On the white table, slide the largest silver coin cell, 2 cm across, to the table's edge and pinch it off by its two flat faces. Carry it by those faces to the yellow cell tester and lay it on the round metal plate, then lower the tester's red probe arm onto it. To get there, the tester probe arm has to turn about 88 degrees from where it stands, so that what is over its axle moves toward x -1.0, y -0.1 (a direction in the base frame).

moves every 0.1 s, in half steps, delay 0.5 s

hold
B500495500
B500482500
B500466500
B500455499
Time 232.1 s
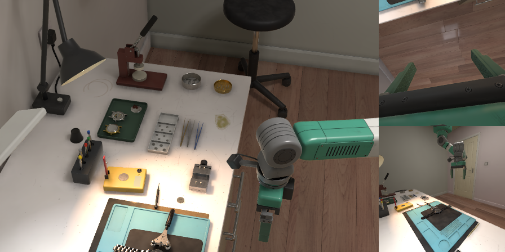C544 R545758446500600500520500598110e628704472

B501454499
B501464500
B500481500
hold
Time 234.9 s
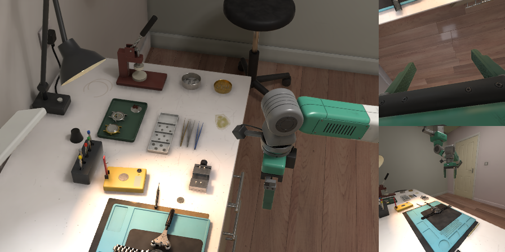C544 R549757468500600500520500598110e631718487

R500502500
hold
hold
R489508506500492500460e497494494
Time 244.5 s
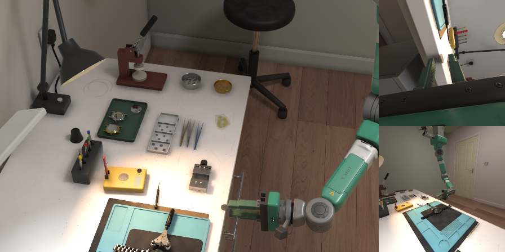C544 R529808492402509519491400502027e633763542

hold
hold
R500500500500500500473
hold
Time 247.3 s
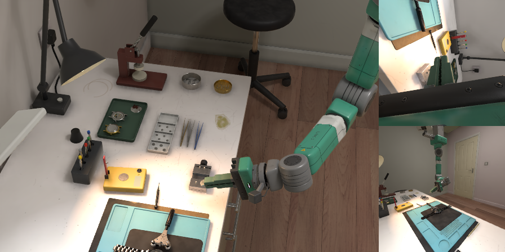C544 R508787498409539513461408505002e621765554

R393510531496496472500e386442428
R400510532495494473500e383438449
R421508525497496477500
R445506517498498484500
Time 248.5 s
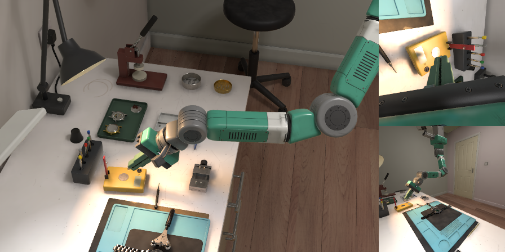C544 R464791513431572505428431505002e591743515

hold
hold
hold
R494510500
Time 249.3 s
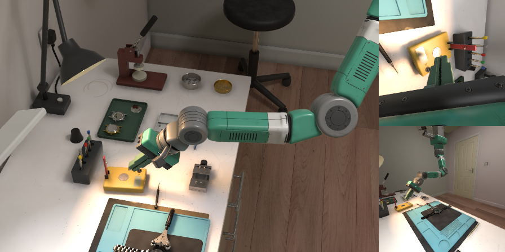C544 R464791513431572505428431505002e591744515

R490518502
R496512502
R497510500
hold
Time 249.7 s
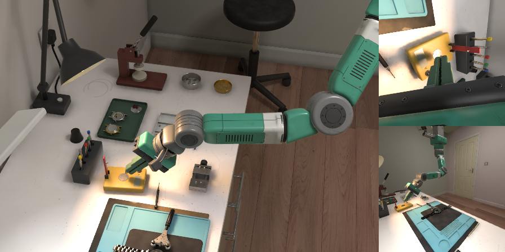C544 R460796514431572505428431505002e586742517

hold
hold
R500502500499500499510
R500502500499500499507
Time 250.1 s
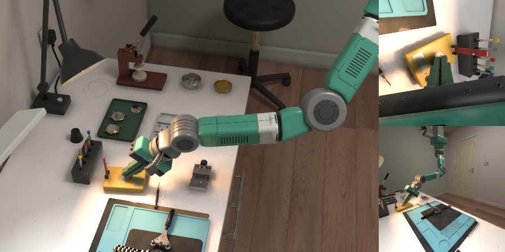C544 R459799514431572505428431505002e584741518

hold
hold
R503500500
R508500500
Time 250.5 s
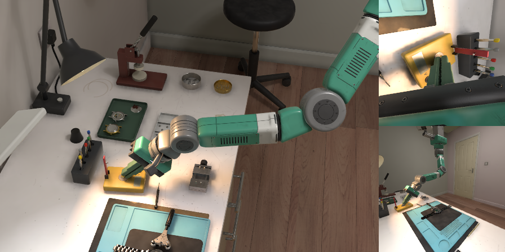C544 R459800514431572505428431505008e584741518

R513498498
R513496498
R506484500500500497500
R497468500500500492500e491484483
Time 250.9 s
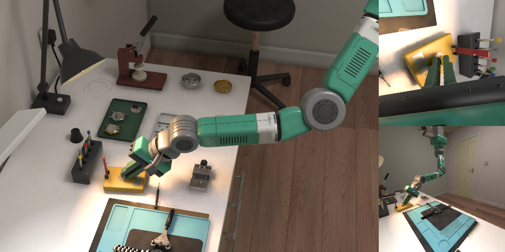C544 R459800514431572505428431506008e584741518

R480448501500500486500e465464478
R463436501499500480500e441442480
R452432504499500480500
R449438504498500479500
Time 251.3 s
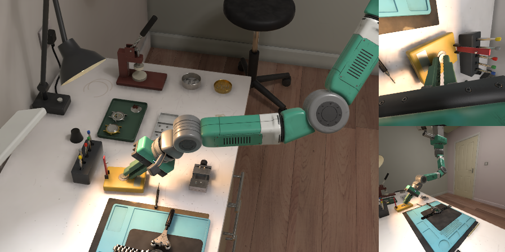C544 R461799514432573505427431506008e586743518

R455456504498500482500
R460478504500500486500
R475496504
R490502502500500497500
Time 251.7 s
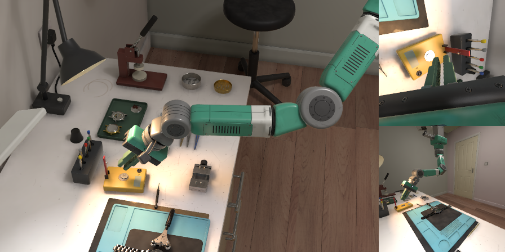C544 R455787514440580504420440506008e576733514

hold
hold
hold
R500508500500500500504
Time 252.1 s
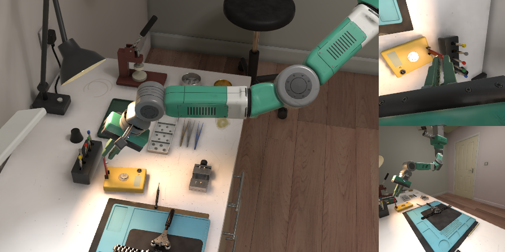C544 R447782515448585504415448506008e564722518

R497514500
R496520502
R499520499
R514518497500500506500
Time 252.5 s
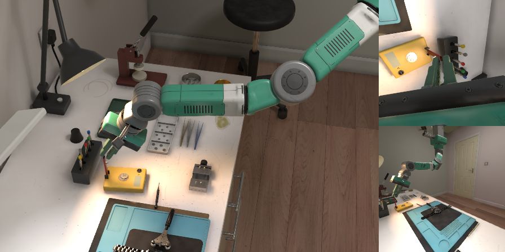C544 R447782515449586504415448506008e563721518

R531514496500500508500
R544516497500500511500e567552470
R542518499500500514500e569552474
R538524498500500514500
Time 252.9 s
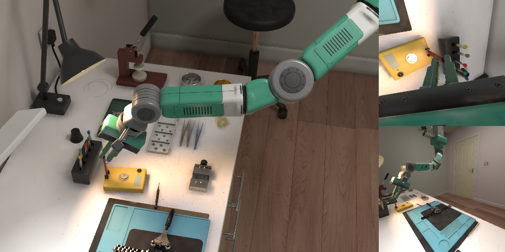C544 R446785515449586504415448506012e562721520

R538530498502500513500
R528530499502500513500
R523532499502500513500
R514528500502500510500
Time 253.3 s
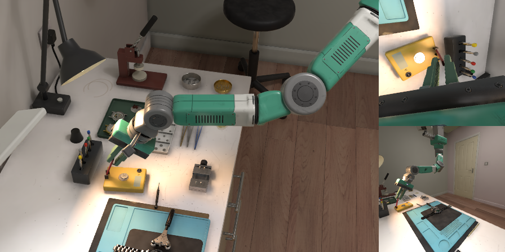C544 R453788514442582504419442506012e573731515

R510522498500500506500
R506516500500500506500
R504516498
R504516498500500506500
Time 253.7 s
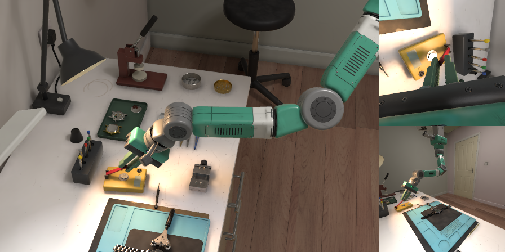C544 R459794514435576505424435505012e583739515

R503514500
R508508500
R511500500
R516494498
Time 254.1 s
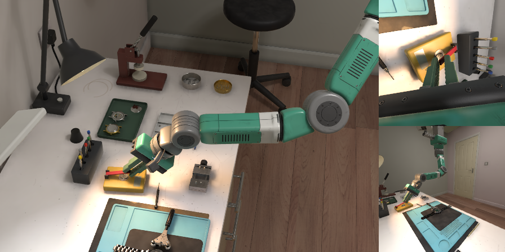C544 R461798514432573505427432505012e586742517

R518488498
R521474498
R524462498e528508491
R520466499
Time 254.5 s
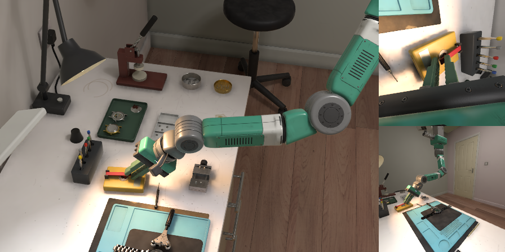C544 R462800514431572505428431505012e588744517

R513476498
R506488500
hold
hold
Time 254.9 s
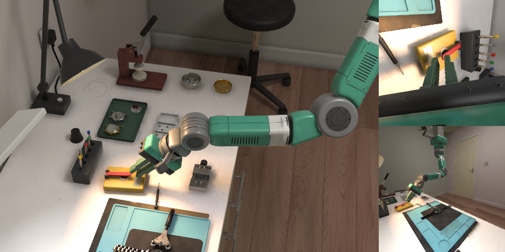C544 R467794513431572505428431505012e593746517

hold
R506490500500500500540
R511478500500500500540
R525456499500500500540
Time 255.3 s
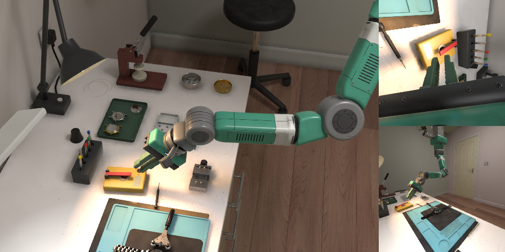C544 R468792513431572505428431505012e595746516

R534438499500500500537
R541428497e535506489
R540430496e531502488
R531444496e524500489
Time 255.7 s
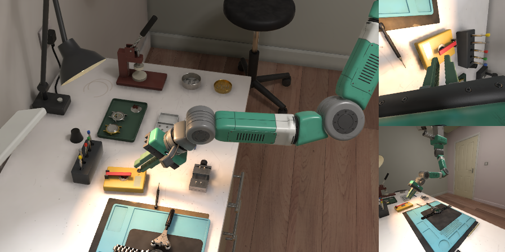C544 R469790513431572505428431505033e597747516

R520464499
R508484500
R503494500
hold
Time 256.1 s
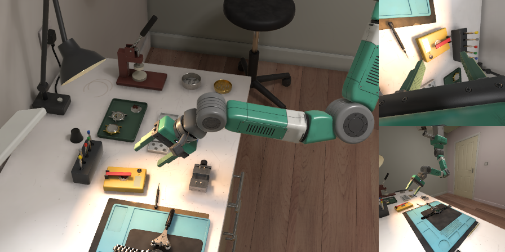C544 R477776513431572505428431505070e603748514

hold
R500500500
hold
hold
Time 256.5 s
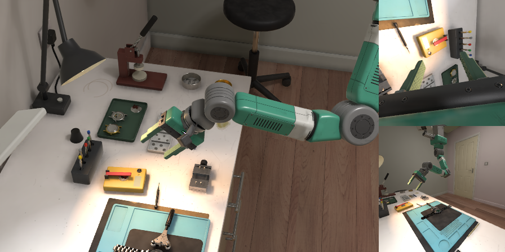C544 R480772512431572505428431505070e605748514

hold
hold
hold
hold
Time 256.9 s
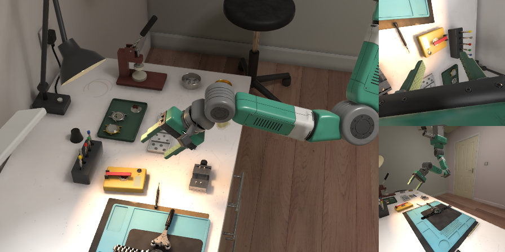C544 R480772512431572505428431505070e605748514

hold
hold
hold
hold
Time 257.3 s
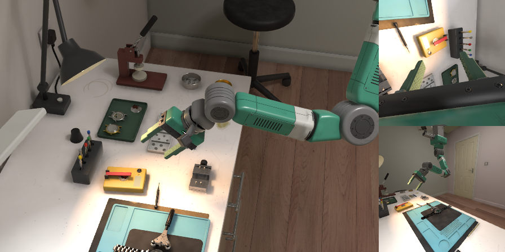C544 R480772512431572505428431505070e605748514

hold
hold
hold
hold
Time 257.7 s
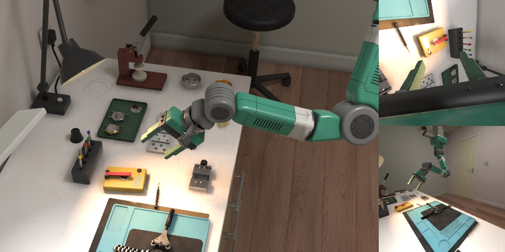C544 R480772512431572505428431505070e605748514

hold
hold
hold
hold
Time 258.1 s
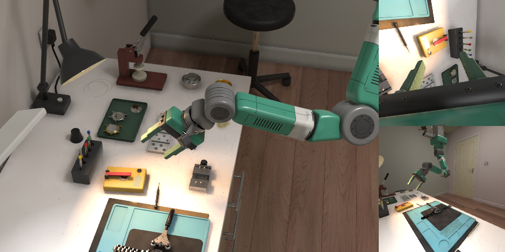C544 R480772512431572505428431505070e605748514

done
